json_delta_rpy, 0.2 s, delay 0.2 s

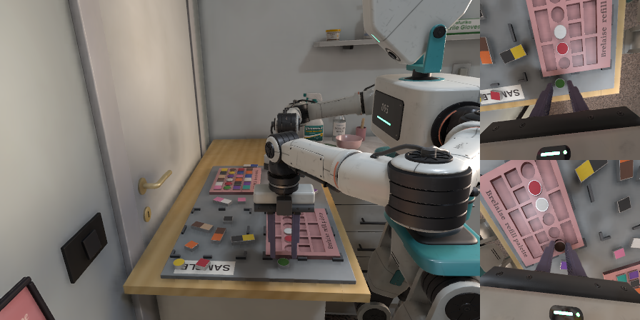R 401 -15 45, 0 0 -100, 86 -50 0, 28. L 420 217 53, 0 0 -100, -100 1 0, 38. Base. Camera 446 829 509, 10 -93 -34, -99 -9 -5

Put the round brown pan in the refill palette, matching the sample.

{"right": {"position": {"x": -0.9, "y": 1.0, "z": -3.2}, "grip": 0.18}, "left": {"position": {"x": 0.0, "y": 1.1, "z": -10.2}}}
